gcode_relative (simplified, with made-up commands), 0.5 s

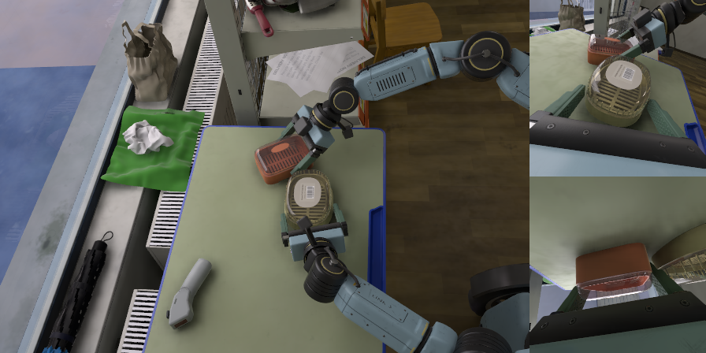R 702 -324 24, 66 32 -68, -45 89 -1, 93. L 638 -156 25, 22 -90 -38, -97 -24 1, 110. Camera 548 415 994, 17 -56 -81, -99 -11 -14

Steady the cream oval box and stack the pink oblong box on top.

T1 G91 G1 X-0.1 Y0.0 Z-0.5 A0.0 B0.0 C0.0 S90.5
T2 G91 G1 X2.1 Y-10.7 Z1.2 A-0.5 B0.2 C-0.1 S110.0
